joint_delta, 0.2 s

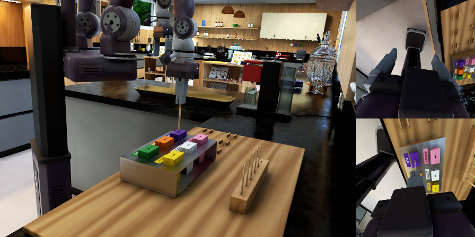R joints 50 8 31 133 -2 8 -78, 200 -359 217, -1 0 -100, 49 -87 -1, 1. L joints -27 4 23 110 0 44 28, 348 39 337, 0 0 -100, 0 -100 0, 94. Torso joints 942. Base. Camera -300 -1109 404, 53 80 -27, 84 -54 6

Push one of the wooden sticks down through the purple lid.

R500511510495498484502499 B500500500
